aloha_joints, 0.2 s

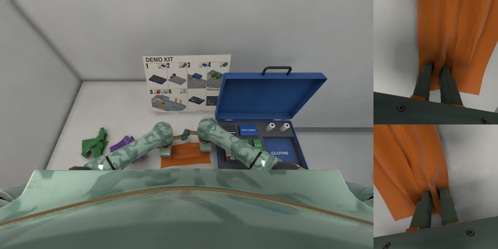R joints 18 11 -54 77 49 -95 -13, 325 -83 14, 0 -1 -100, 100 0 0, 14. L joints 16 15 -56 82 49 -95 -11, 303 93 14, 0 1 -100, -100 0 0, 15. Torso joints 517. Base. Head 0 63. Camera 83 0 734, 45 0 -89, 0 -100 0
[0.277, 0.262, -0.978, 1.436, 0.860, -1.660, -0.186, 0.14, 0.309, 0.198, -0.936, 1.347, 0.850, -1.656, -0.234, 0.13, 0.517, 0.000, 0.000, 0.000, -0.001, 1.100]

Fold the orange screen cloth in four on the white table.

[0.288, 0.257, -0.977, 1.413, 0.861, -1.646, -0.203, 0.08, 0.318, 0.195, -0.938, 1.324, 0.840, -1.632, -0.249, 0.08, 0.517, 0.000, 0.000, 0.000, -0.002, 1.100]
